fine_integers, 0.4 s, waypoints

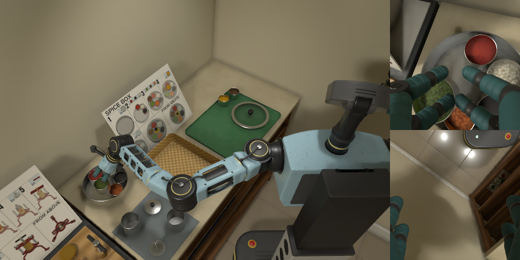R 333 -297 1079, 0 0 -100, 0 100 0, 112, tips 19 -66 131, 19 66 131, -19 66 131, -19 -66 131. L 148 817 937, -3 52 -86, 94 -29 -20, 14, tips 19 15 131, 19 -15 131, -19 -7 128, -19 7 129. Base. Camera -553 445 1986, 67 0 -74, -1 -100 0
33277,-29662,107918,-13,-31403,-5,11170,1860,-6589,13114,1857,6575,13119,-1857,6574,13120,-1857,-6573,13120,14757,81707,93702,-21727,-15210,-3921,1424,1857,1547,13104,1857,-1497,13080,-1857,-660,12837,-1857,667,12906,0,0,0

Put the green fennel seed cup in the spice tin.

33277,-29643,107946,-13,-31407,-9,11170,1860,-6583,13116,1857,6567,13123,-1857,6567,13122,-1857,-6567,13122,13743,83368,93429,-21515,-15330,-3929,1436,1857,1494,13126,1857,-1526,13090,-1857,541,12166,-1857,-512,12357,-8,-3,-3
